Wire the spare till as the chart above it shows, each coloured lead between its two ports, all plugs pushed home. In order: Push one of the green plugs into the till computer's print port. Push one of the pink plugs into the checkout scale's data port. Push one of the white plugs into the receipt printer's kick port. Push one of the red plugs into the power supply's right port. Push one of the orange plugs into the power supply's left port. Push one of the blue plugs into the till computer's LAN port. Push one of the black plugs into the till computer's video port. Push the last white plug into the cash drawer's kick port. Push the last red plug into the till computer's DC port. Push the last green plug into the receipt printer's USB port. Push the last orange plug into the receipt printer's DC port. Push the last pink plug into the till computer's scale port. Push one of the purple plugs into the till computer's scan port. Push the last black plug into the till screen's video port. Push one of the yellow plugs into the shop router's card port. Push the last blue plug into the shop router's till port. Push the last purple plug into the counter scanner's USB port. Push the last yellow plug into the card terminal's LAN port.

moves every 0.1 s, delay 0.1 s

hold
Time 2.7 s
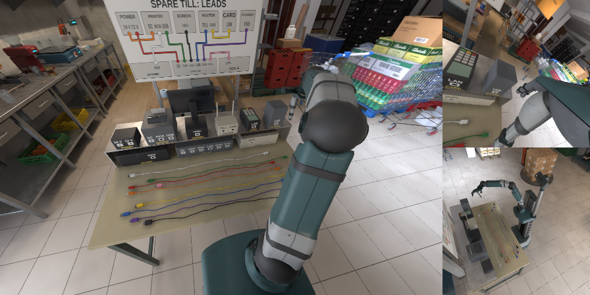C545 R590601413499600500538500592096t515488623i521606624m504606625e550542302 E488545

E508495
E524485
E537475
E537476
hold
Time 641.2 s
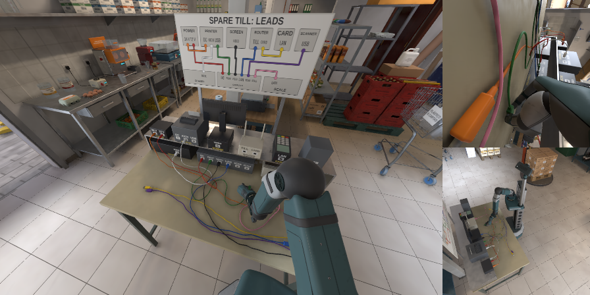C542 R540688368547560565419500558006t515530624i516558626m506544573e543568297 E532542

R502501500501500499500t501513496i502488496m500500497
R504502499502500498500t501512497m500500497
R505502499503500498500m500500497
R505502499503500498500m500500497
R506501499503500498500
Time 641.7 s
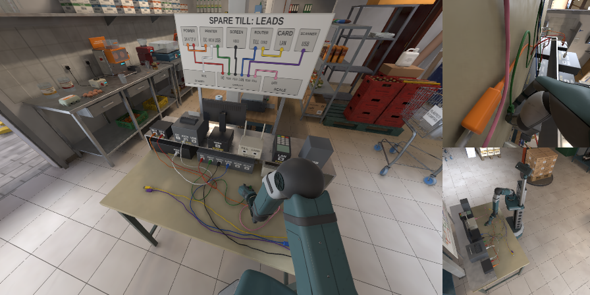C542 R542688368548557567419500558005t515532624i516559626m506544569e544569298 E532542

R505501499502500498500m500500497
R503501499
hold
Rm500500497
hold
Rt502517494i503480492m500501498
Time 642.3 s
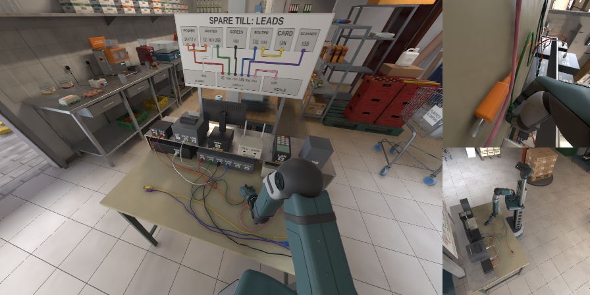C542 R543689368549554568419500558005t515532624i516559626m507544565e545570299 E532542

Rt503525491i505473488
Rt503525490i505473487
Rt503525490
hold
hold
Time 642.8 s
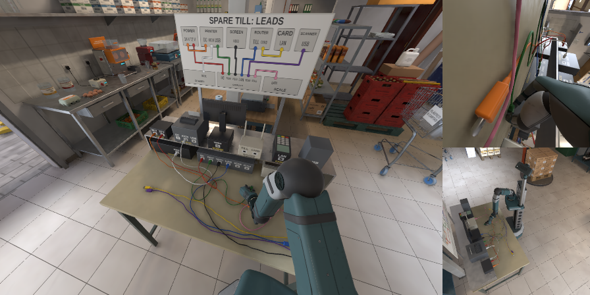C542 R543688368549554569419500558004t515532624i516558625m507545563e545570299 E532542

Rm499497503
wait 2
Rm500498503
Rm500498503
Rm500498503
Rm500497503
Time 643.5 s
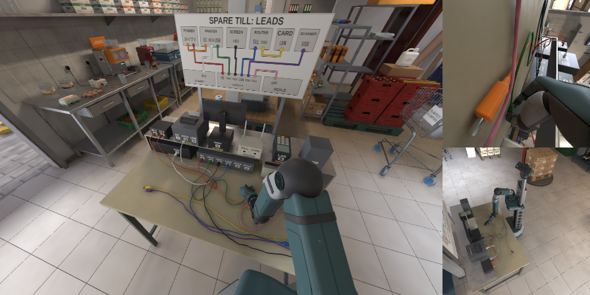C542 R543688368549554569419500558002t515533624i517558626m506540568e545570299 E532542

hold
hold
R500495500
R500487500
R500478500
R498473500
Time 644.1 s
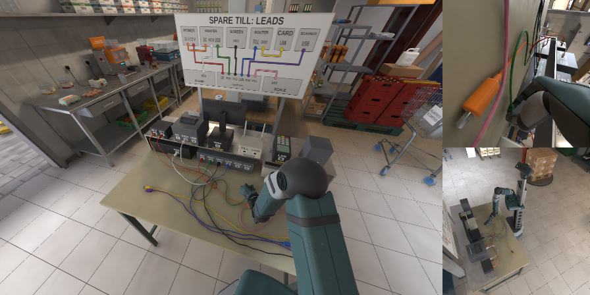C542 R543685368549554568419500558000t515533624i517558626m506538571e545568297 E532542

R490467500499498501500
R481462499499497501500
R469465498498495502500
R460471498497494503500
R453477498497493503500
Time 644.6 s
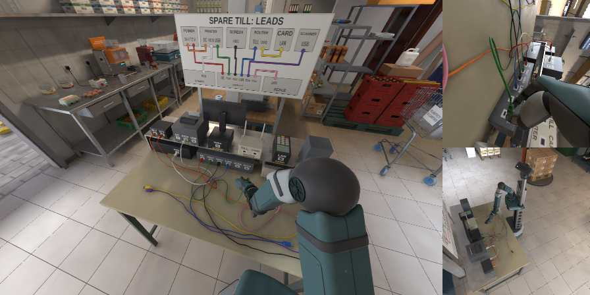C542 R533668367543557570415499553000t515533624i517558626m506538571e543554285 E532542

R451480497497492503500
R450482497497492503500
R449482498497492503500
R448482500497493503500
R449483503497493503500
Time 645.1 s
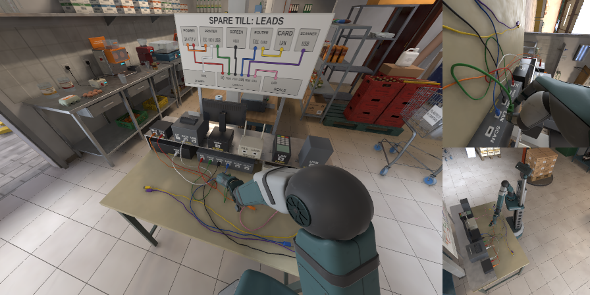C542 R507657367530563572409497541000t515533624i517558626m506538571e536548275 E532542

R449484507497493502500
R449485511498493501500
R450486516499494501500
R452486519499495501500
R454486522499495501500
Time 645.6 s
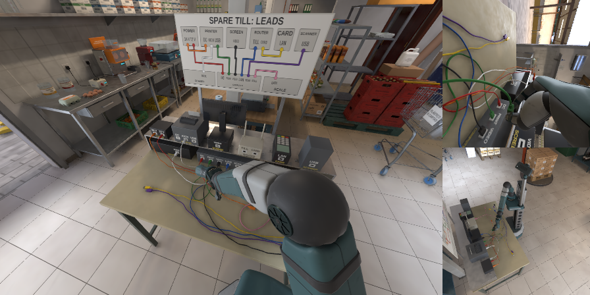C542 R481649373521566572405497530000t515533624i517558626m506538571e529550274 E532542

R454487524500495500500
R455488527501496500500
R456489528501496500500
R460491532501497500500
R466493535501498500500
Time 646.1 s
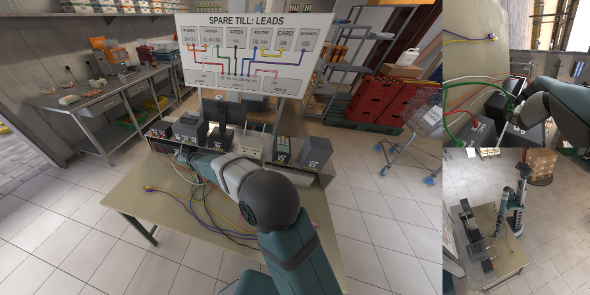C542 R458643388516567573403497523000t515533624i517558626m506538571e520559281 E532542

R479497535501500499500
R492501533
R500503527501501499500
R502503521501501500500
R502503515501501500500
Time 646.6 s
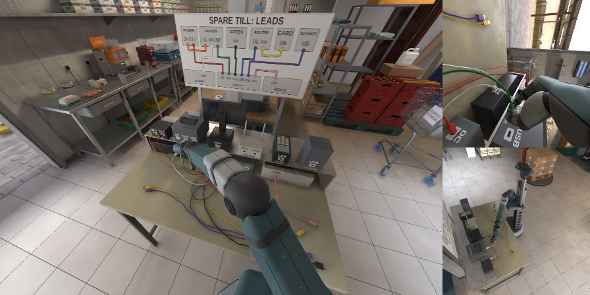C542 R451643405517566573403499523000t515533624i517558626m506538571e514573291 E532542

R502502511
R502501506
hold
hold
hold
hold
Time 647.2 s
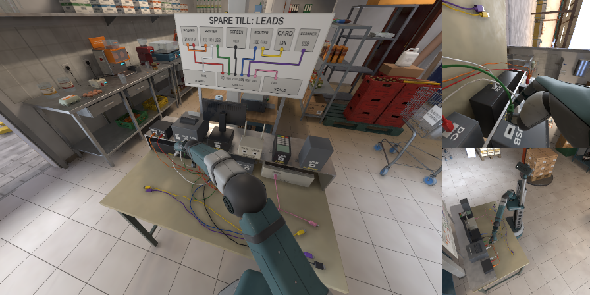C542 R452643409518565574403499524000t515533624i517558626m506538571e514578294 E532542

R504500504504501503500
R508500507507503507500
R511500509508503508500
R510499509508503508500
R507500510505502505500
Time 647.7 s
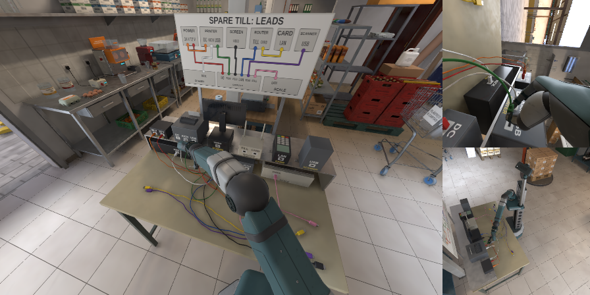C542 R455643412515560579405488527000t515533624i517558626m506538571e515577294 E532542

R505501512502502501500
R504500511
R503499507
R502499504
R501500504
